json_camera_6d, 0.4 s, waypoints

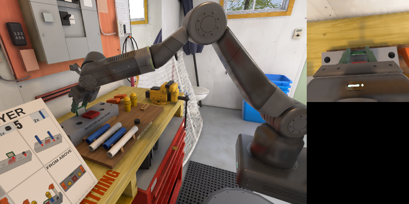R -314 22 674, -50 67 55, 41 -38 83, 46. Base. Camera 376, -3 -92 -39
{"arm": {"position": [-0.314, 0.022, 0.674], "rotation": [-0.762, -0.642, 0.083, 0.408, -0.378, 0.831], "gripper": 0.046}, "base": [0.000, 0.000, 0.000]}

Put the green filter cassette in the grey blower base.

{"arm": {"position": [-0.312, 0.034, 0.680], "rotation": [-0.766, -0.637, 0.087, 0.407, -0.376, 0.833], "gripper": 0.036}, "base": [0.001, 0.001, -0.001]}
